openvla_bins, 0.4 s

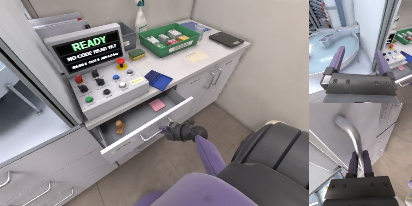R 36 124 583, -69 6 73, 37 89 27, 12. L -361 -39 43, -30 -69 66, 94 -11 31, 68. Camera 1214, 0 -64 -77

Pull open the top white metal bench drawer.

166 169 94 128 128 128 0 128 128 128 128 128 128 255
